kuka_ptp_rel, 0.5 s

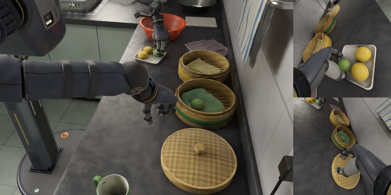R joints 105 67 -118 100 115 -43 -35, 527 -290 152, 0 0 -100, 58 82 0, 33, tips 15 23 124, 24 70 125, 7 71 125, -10 40 66, -21 39 60. L joints 80 69 -108 92 124 -41 -68, 485 329 26, 0 0 -100, -38 93 0, 43, tips 15 -17 124, 24 -75 125, 6 -76 125, -10 -40 62, -21 -39 57. Torso joints 692. Base. Camera 562 -817 648, -9 77 -63, 99 12 0

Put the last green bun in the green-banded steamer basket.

R: PTP_REL {A1 0.04, A2 -0.09, A3 0.10, A4 -0.23, A5 0.21, A6 -0.22, A7 -0.13}
R: GRIP(32.8)
L: PTP_REL {A1 11.08, A2 2.01, A3 0.27, A4 5.89, A5 -4.59, A6 -6.72, A7 12.52}
L: GRIP(27.5)
SET_torso({t1 -1.6})
